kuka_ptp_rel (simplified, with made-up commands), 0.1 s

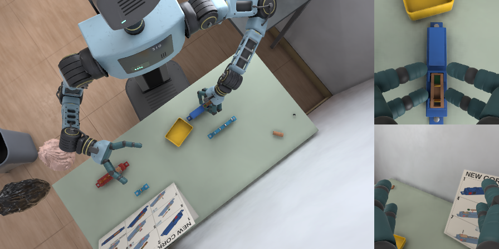R joints -16 23 32 144 -92 60 -124, 424 -221 331, 74 67 -8, 67 -74 4, 112, tips 19 -66 131, 19 66 131, -19 66 131, -19 -66 131. L joints 4 70 -38 133 -108 53 -125, 316 144 44, 8 -54 -83, -99 -16 1, 19, tips 19 18 109, 19 -18 109, -19 -18 109, -19 18 109. Torso joints 690. Base. Camera 503 -39 1221, -12 6 -99, 45 89 0

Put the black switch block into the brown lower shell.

L: PTP_REL {A1 -0.18, A2 1.71, A3 1.11, A4 -0.73, A5 2.16, A6 -1.07, A7 -0.53}
L: GRIP(19.0)
